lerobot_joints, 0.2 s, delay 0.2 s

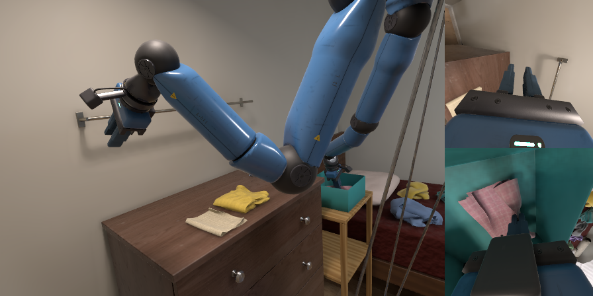R joints 37 24 40 -23 -58 -26, 418 -565 48, -9 -34 -94, 1 -94 34, 3. L joints 52 19 122 35 -94 -130, 493 542 508, 81 12 -58, 59 -15 79, 22. Torso joints 843. Base. Camera -78 763 558, 70 -69 -18, -71 -70 -10
{"right_j1.pos": 37.5, "right_j2.pos": 24.1, "right_j3.pos": 39.6, "right_j4.pos": -22.5, "right_j5.pos": -57.5, "right_j6.pos": -26.2, "right_grip.pos": 3, "left_j1.pos": 52.2, "left_j2.pos": 18.5, "left_j3.pos": 122.2, "left_j4.pos": 34.8, "left_j5.pos": -94.3, "left_j6.pos": -129.7, "left_grip.pos": 23, "t1.pos": 842.8, "forward.pos": 0.0, "left.pos": 0.0, "turn_left.pos": 0.0}

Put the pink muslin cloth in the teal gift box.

{"right_j1.pos": 38.1, "right_j2.pos": 29.9, "right_j3.pos": 25.8, "right_j4.pos": -26.9, "right_j5.pos": -49.3, "right_j6.pos": -21.4, "right_grip.pos": 5, "left_j1.pos": 52.2, "left_j2.pos": 18.5, "left_j3.pos": 122.2, "left_j4.pos": 34.8, "left_j5.pos": -94.3, "left_j6.pos": -129.7, "left_grip.pos": 23, "t1.pos": 842.8, "forward.pos": -0.1, "left.pos": 0.1, "turn_left.pos": 0.0}
